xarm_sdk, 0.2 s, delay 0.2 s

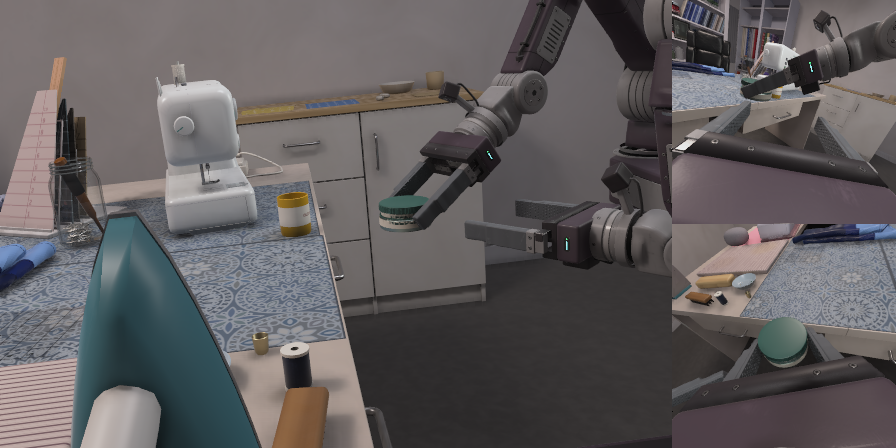R 559 41 85, 76 35 -55, 42 -91 0, 73. L 436 87 74, 62 -78 0, -78 -62 0, 110. Camera 710 959 333, -5 -96 -26, -99 8 -10
right.set_servo_cartesian([558.5, 41.0, 85.5, 179.6, -56.6, 24.9])
right.set_gripper_position(563)
left.set_servo_cartesian([436.4, 86.6, 73.7, 96.8, -89.8, 31.7])
left.set_gripper_position(850)

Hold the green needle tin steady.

right.set_servo_cartesian([499.5, 13.0, 89.2, 179.8, -56.3, 24.8])
right.set_gripper_position(486)
left.set_servo_cartesian([470.8, 44.4, 73.6, 116.9, -89.8, 11.7])
